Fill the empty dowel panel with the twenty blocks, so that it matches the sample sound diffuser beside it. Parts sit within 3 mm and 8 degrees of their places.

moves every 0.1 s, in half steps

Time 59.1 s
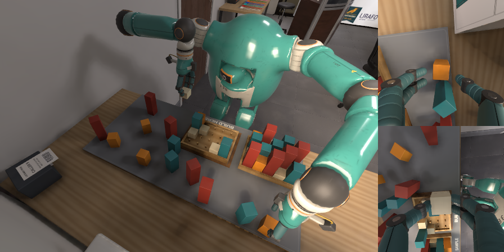C547 R498605402500600501546499589033t500475645i512525646m488525646e436557448 L562632285500600500443500418055t500537645i512465647m488465646e613564339

R593520459500498500500e546504396 L500508502
R591526461500496500500e553508401 L500504500
R590532463
R586540462498498498500
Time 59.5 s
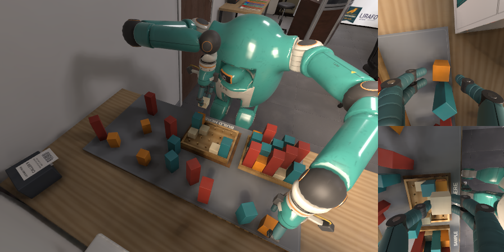C547 R518612394500600501544499590033t500475645i512525646m488525646e448558426 L562633285500600500443500418055t500537645i512465647m488465646e613564339

R580550465498498498500
R563562473
R548570480
R527564490
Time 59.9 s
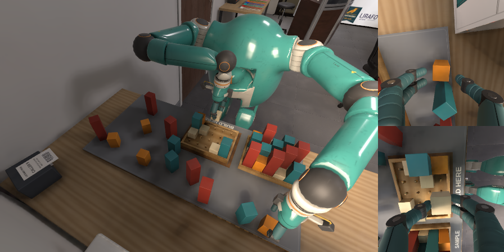C547 R531626388500600501543499590033t500475645i512525646m488525646e459566413 L562633285500600500443500418055t500537645i512465647m488465646e613564339

R509548496
R500532500
R498520502
R500512500
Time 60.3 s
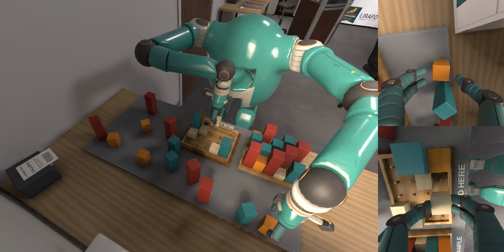C547 R531632388501600501543499590033t500475645i512525646m488525646e460571412 L562633285500600500443500418055t500537645i512465647m488465646e613564339

R500508500
hold
hold
hold
R500506500
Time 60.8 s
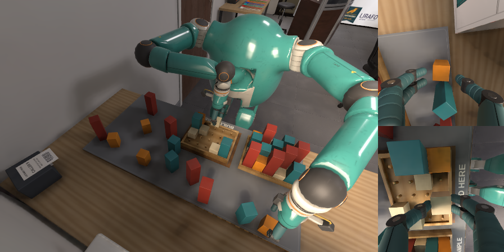C547 R531633388501600501543499590033t500475645i512525646m488525646e460572412 L562633285500600500443500418055t500537645i512465647m488465646e613564339

R502514502
R502518502502500502500
R500518502
R500518500500500500500
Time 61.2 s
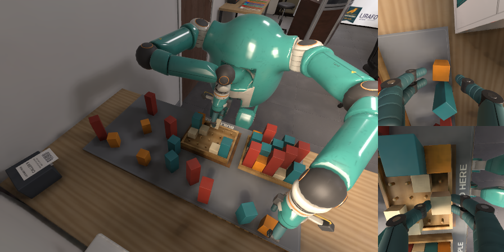C547 R531637388500600501543499590033t500475645i512525646m488525646e460574411 L562633285500600500443500418055t500537645i512465647m488465646e613564339

R500518500
R500518500
R500518500
R500516500
